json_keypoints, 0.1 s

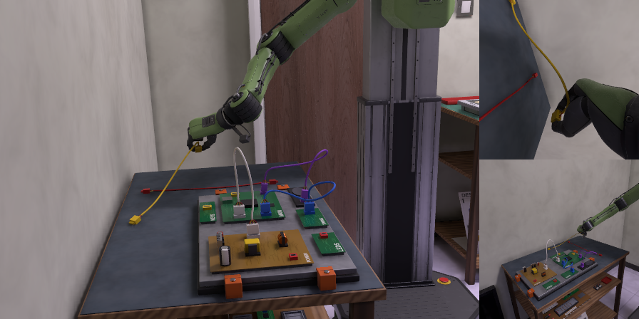R 173 -694 895, -68 -22 -70, 15 -98 16, 5, tips 14 32 124, 18 60 126, 6 45 63, -10 44 56. Base. Camera 1671 -613 1271, -96 3 -27, 4 100 -5
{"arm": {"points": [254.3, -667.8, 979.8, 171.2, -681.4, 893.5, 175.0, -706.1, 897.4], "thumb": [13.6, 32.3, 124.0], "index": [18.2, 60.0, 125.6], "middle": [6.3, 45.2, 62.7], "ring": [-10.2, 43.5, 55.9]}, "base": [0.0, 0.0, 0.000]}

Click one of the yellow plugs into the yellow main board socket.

{"arm": {"points": [215.0, -679.4, 958.4, 120.5, -690.8, 884.6, 123.4, -710.5, 886.7], "thumb": [16.5, 51.4, 117.8], "index": [19.5, 39.9, 117.3], "middle": [6.3, 45.3, 62.7], "ring": [-10.1, 43.1, 55.9]}}
